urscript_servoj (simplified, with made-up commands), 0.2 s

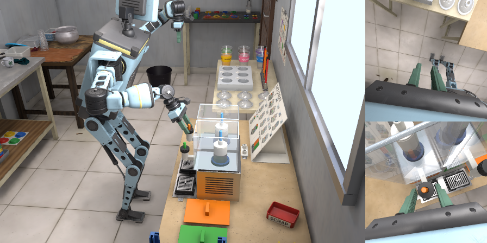R joints 110 88 -90 120 67 -65 47, 477 -459 231, 50 -8 -86, -15 -99 0, 47. L joints 143 70 -83 125 120 -111 62, 333 318 419, 0 0 -100, 0 -100 0, 25. Torso joints 434. Base. Camera 666 -1913 1109, -13 86 -50, 99 13 -3
right: servoj([1.9220, 1.5302, -1.5666, 2.0984, 1.1657, -1.1405, 0.8158])
right: rq_move(147)
left: servoj([2.4925, 1.2173, -1.4443, 2.1877, 2.0940, -1.9415, 1.0784])
left: rq_move(196)
set_torso([0.434])
set_base([0.000, 0.000, 0.0000])

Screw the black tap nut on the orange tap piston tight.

right: servoj([1.9016, 1.5745, -1.5465, 2.0288, 1.3733, -1.0191, 0.3496])
